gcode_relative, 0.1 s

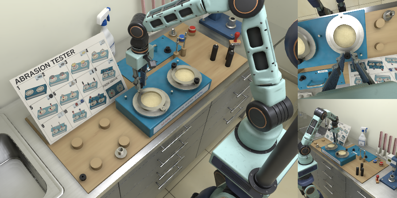R 499 131 157, -1 0 -100, -10 100 0, 22. Base. Camera -91 670 1002, 46 -46 -76, -70 -72 1

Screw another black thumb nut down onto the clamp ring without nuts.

G91 G1 X0.1 Y0.0 Z-3.0 A0.0 B0.0 C0.0 S0.0
